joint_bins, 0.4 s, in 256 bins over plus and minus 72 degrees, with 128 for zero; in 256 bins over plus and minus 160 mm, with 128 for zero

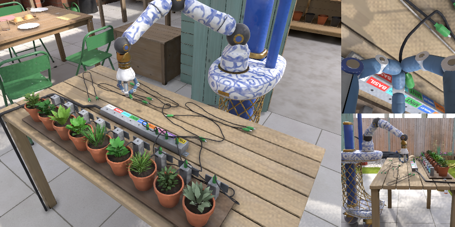R joints 62 58 39 79 -39 57 -115, 496 -350 75, 1 0 -100, -18 98 0, 2, tips 0 -4 132, 11 7 132, -8 6 132. Torso joints 561. Base. Camera 1229 480 736, -64 -49 -58, -60 80 -1

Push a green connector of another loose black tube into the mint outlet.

142 117 145 150 118 106 100 0 128 129 128 127 128 127 129 128 127 127 128 128 128
